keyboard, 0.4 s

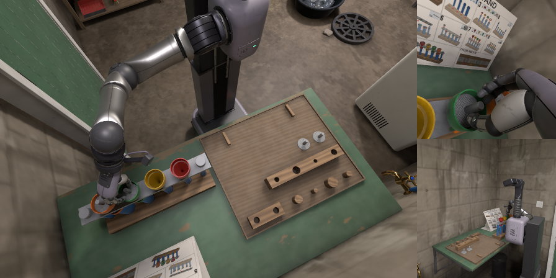R -254 604 81, 4 100 2, -42 4 -90, 26, tips 12 20 104, 20 58 106, 5 58 105, -8 34 52. Base. Camera 869, -3 93 36, 100 3 0

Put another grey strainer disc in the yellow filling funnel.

> d19 r32 w6 q2 ring 0 0 1
